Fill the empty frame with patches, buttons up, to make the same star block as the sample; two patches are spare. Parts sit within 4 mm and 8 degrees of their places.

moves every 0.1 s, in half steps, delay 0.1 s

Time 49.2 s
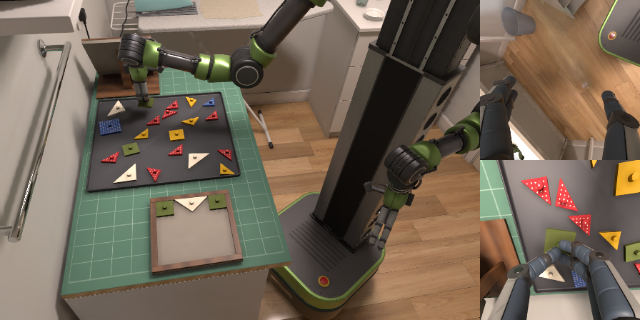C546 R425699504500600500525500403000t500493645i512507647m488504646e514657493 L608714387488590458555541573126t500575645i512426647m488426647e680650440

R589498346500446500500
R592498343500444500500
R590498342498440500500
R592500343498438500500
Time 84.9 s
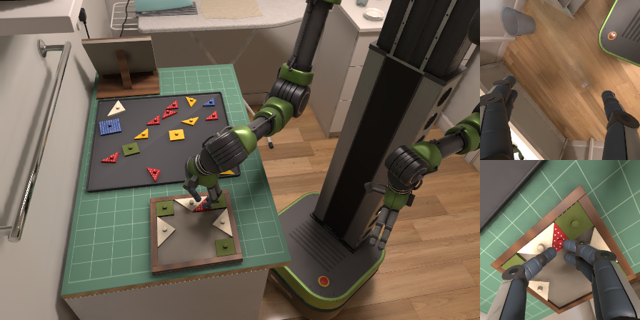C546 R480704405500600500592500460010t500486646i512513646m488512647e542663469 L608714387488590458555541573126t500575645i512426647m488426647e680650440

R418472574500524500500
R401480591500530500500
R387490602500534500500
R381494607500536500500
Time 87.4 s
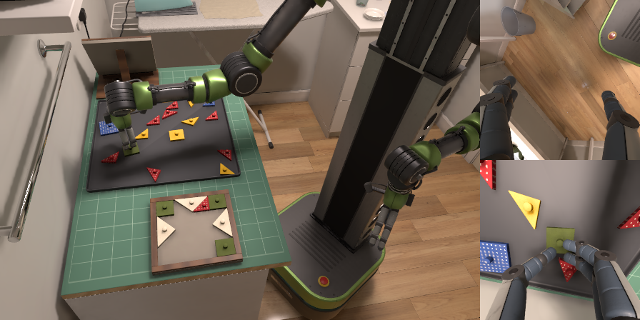C546 R416709461500600500553500415010t500486646i512513646m488513647e506650476 L608714387488590458555541573126t500575645i512426647m488426647e680650440

R504514501
hold
R502504500
hold
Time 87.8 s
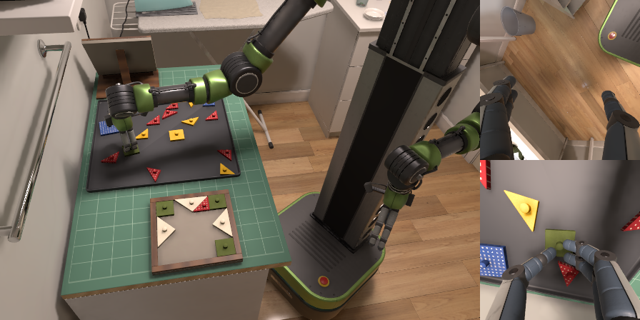C546 R416711461500600500553500415010t500486646i512513646m488513647e506650476 L608714387488590458555541573126t500575645i512426647m488426647e680650440

Rt500505500i500496500m500495500
Ri500495500
Rt500505500m500494500
Rt500506500i500495500m500494500
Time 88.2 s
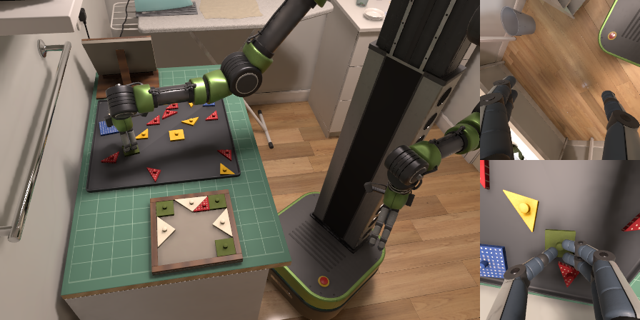C546 R416711461500600500553500415003t500489646i512510647m488509647e506650476 L608714387488590458555541573126t500575645i512426647m488426647e680650440

Rt500503499i500498499m500498499
Rt500504497i500497498m500498498
hold
Rt500505498i500495499m500497499
hold
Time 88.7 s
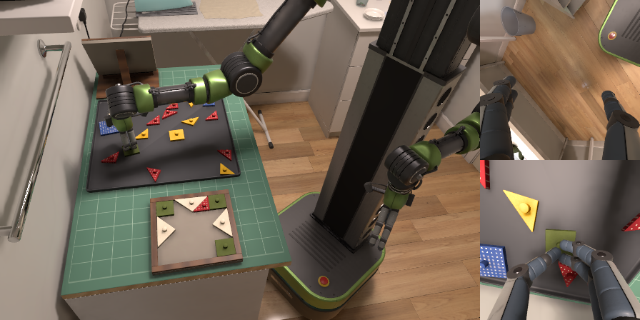C546 R416711461500600500553500415000t500494644i512508647m488504646e506650476 L608714387488590458555541573126t500575645i512426647m488426647e680650440

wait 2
R502500500
hold
R502496500
R502488500
R502474500
R502456500
R502448500
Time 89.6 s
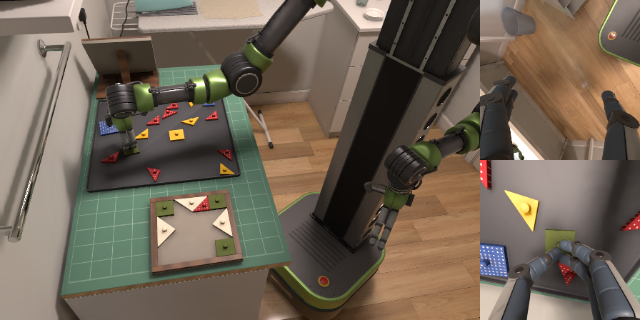C546 R416709461500600500553500415000t500494645i512508647m488504646e506650476 L608714387488590458555541573126t500575645i512426647m488426647e680650440

R502450500
R502462500
R502476500
Rm500499500
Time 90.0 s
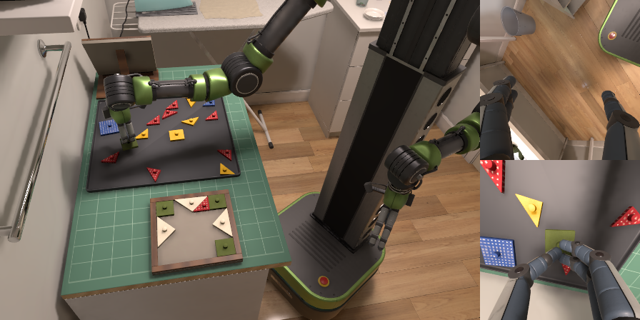C546 R416702461500600500553500415000t500494644i512508647m488504646e506650476 L608714387488590458555542573126t500575645i512426647m488426647e680650440

Rt500502500i500497499
hold
hold
R505488493500496500500t500502499
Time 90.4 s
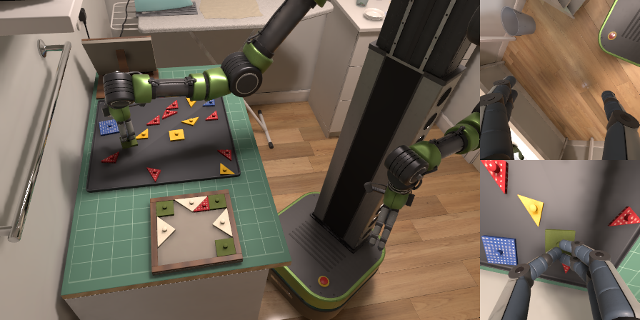C546 R416701461500600500553500415000t500494645i512507647m488504646e506650476 L608714387488590458555541573126t500575645i512426647m488426647e680650440

R512482480500492500500
R523482456500482500500
R536488428500470500500
R553494396500458500500
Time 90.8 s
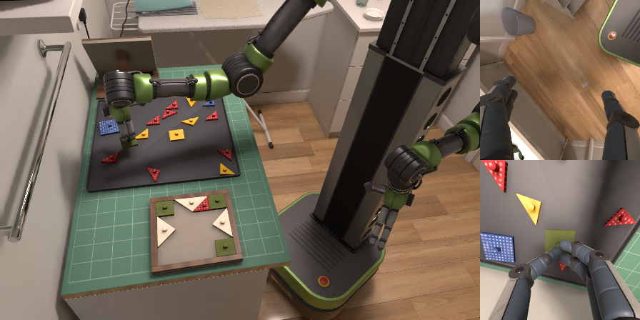C546 R418699457500600500558500418000t500494645i512508647m488504646e508651475 L608714387488590458555541573126t500575645i512426647m488426647e680650440

R564496372500446500500
R573498355500440500500
R576498348498436500500
R577498344498436500500
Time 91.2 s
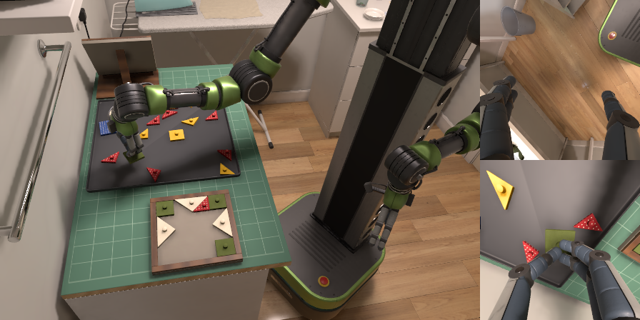C546 R427699437500600501578500438000t500494645i512508647m488504646e516654469 L608714387488590458555541573126t500575645i512426647m488426647e680650440

R577498344498436500500
R579500344498436500500
R579500344498436500500
R579498344498436500500
